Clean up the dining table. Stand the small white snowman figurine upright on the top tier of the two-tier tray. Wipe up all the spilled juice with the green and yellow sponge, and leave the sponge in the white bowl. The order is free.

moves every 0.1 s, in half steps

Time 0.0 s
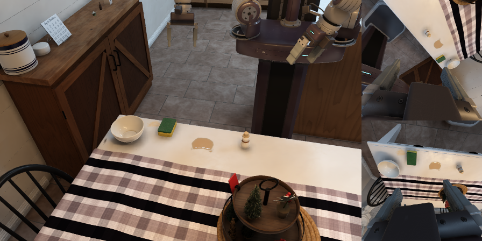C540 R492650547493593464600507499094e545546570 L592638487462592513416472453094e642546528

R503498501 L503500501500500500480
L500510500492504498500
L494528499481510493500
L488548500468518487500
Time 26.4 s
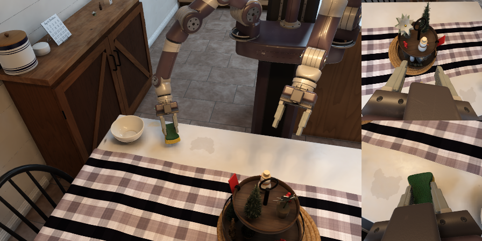C540 R476725496513578438402500479039e500620546 L569664429460572443418500557063e621573501

hold
R503498501498500501506
hold
hold
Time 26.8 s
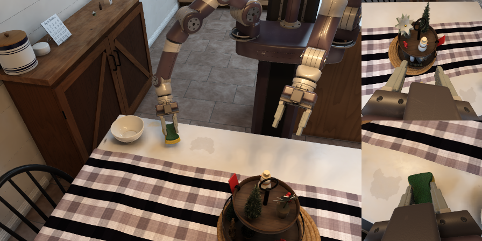C540 R476725496513577438402500479039e501620546 L569664429460572443418500557063e621573501

R501498502500500500506
hold
R499494503500502500500
R480480505500510500500
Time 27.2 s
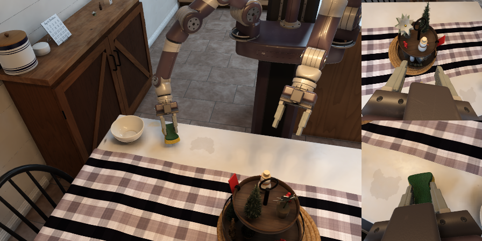C540 R475725496512577438402500481038e501620546 L569664429460572443418500557063e621573501

R457464510500518500500
R432450516500526500500
R415446522500534500500
R400456524500538500500
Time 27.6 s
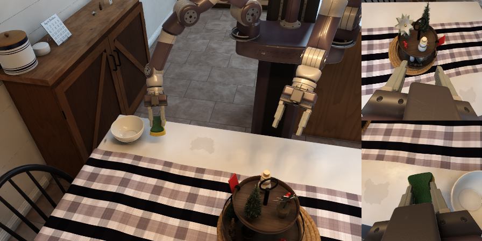C540 R459715500499577437400500502038e499614550 L569663429460572443418500557063e621573501

R393472524500538500500
R386486525500538500500
R389494526501538502500
R400510524499536503500
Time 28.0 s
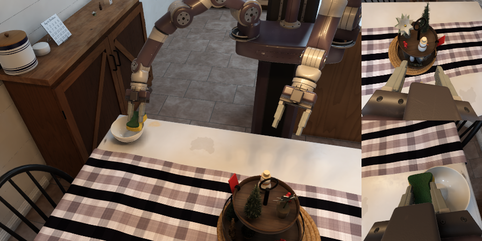C540 R435713506482578440404501529038e493617553 L569664429460572443418500557063e621573501

R417528521499530503500
R450550514501518502500
R483562506501508502500
R501556502
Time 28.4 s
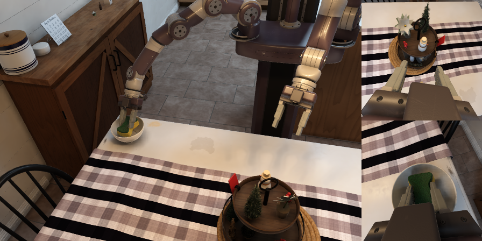C540 R426723508475578442408501540038e489630554 L569664429460572443418500557063e621573501

R504540500
R506520501
R504506502
hold
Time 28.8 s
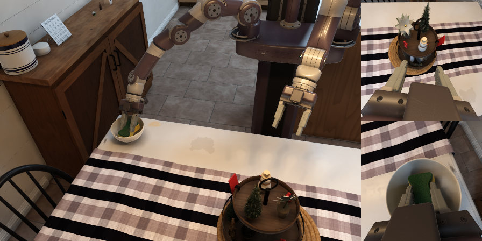C540 R426729508475578442408500540038e489635554 L569664429460572443418500557063e621573501

hold
R503498501500500500540
hold
hold
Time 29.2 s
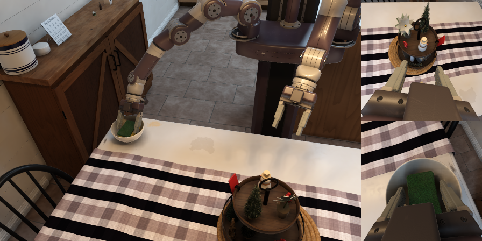C540 R426729508475578442408500540078e489636554 L569664429460572443418500557063e621573501

R503496501
R504492502
R506474510
R510452520
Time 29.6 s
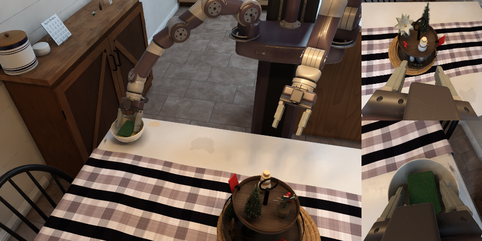C540 R426726509475578442409500540078e489633554 L569664429460572443418500557063e621573501

R513434529
R517424534
R519416542
R523412549
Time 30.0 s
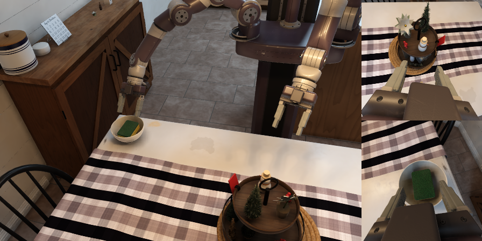C540 R429712516474578442409500541078e492617558 L569664429460572443418500557063e621573501

R525414553
R524416551
R521434541
R513454529
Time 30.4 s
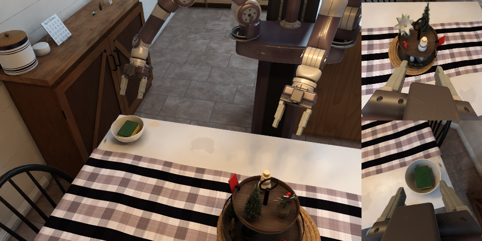C540 R434694526474577442409500541078e497601564 L569663429460572443418500557063e621573501

R508476516
hold
hold
hold
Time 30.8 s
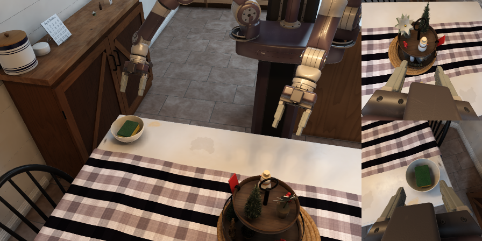C540 R434693528475578442408500540078e498598566 L569664429460572443418500557063e621573501

hold
hold
hold
hold
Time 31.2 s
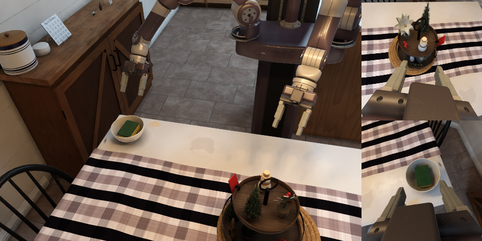C540 R434693528475578442408500540078e498598566 L569664429460572443418500557063e621573501

hold
hold
hold
hold
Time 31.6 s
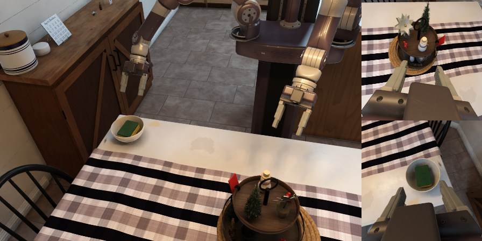C540 R434693528475578442408500540078e498598566 L569664429460572443418500557063e621573501

hold
hold
hold
hold
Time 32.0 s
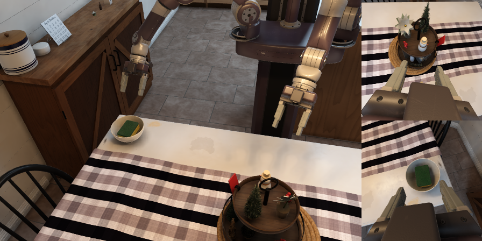C540 R434693528475578442408500540078e498598566 L569664429460572443418500557063e621573501

done
